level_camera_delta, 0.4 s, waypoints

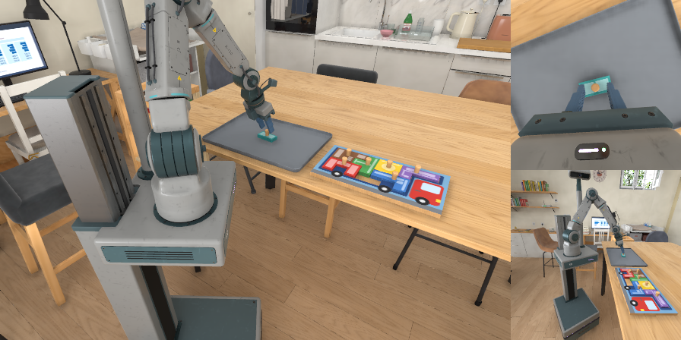R 32 501 1033, 30 92 26, 65 0 -76, 41. Base. Camera 555, -1 56 83, 100 2 0

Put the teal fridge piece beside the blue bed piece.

R502518503500500500489 B500500500
